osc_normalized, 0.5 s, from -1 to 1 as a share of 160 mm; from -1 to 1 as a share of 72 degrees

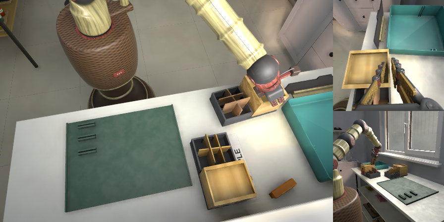R 797 406 136, 14 53 -83, 96 -27 -1, 18. Camera 939 -174 853, -40 25 -88, 55 84 -1

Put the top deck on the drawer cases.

[-0.043, -0.163, 0.358, 0.000, 0.000, 0.000, 0.12]
